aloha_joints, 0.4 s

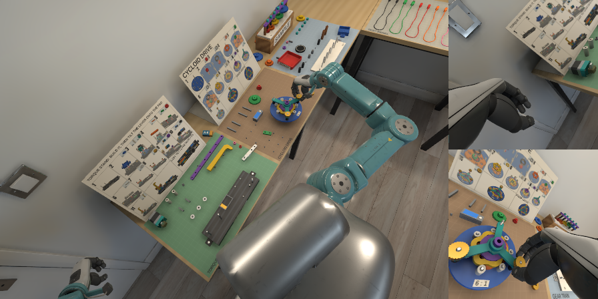R joints 123 117 -100 101 75 -64 13, 347 -661 91, 0 1 -100, 88 -47 -1, 17, tips 16 29 124, 24 62 125, 6 62 125. L joints 120 67 -102 104 84 -58 23, 571 318 143, -1 0 -100, -95 30 1, 16, tips 15 -31 125, 24 -63 126, 7 -63 126. Torso joints 210. Base. Camera 156 47 916, 36 -33 -87, -83 -55 -13
[2.098, 1.166, -1.787, 1.817, 1.469, -1.009, 0.400, 0.17, 0.015, -0.031, 0.125, 0.024, -0.063, 0.126, 0.007, -0.063, 0.126, 2.148, 2.049, -1.743, 1.758, 1.311, -1.119, 0.219, 0.18, 0.016, 0.029, 0.124, 0.024, 0.062, 0.125, 0.006, 0.062, 0.125, 0.210, 0.000, 0.000, 0.000]

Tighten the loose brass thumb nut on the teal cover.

[2.134, 1.164, -1.830, 1.818, 1.480, -0.995, 0.401, 0.17, 0.015, -0.031, 0.125, 0.024, -0.063, 0.126, 0.007, -0.063, 0.126, 2.115, 1.892, -1.798, 1.893, 0.872, -1.548, 1.356, 0.03, 0.016, 0.040, 0.121, 0.023, 0.056, 0.123, 0.005, 0.054, 0.122, 0.209, 0.000, 0.000, 0.000]
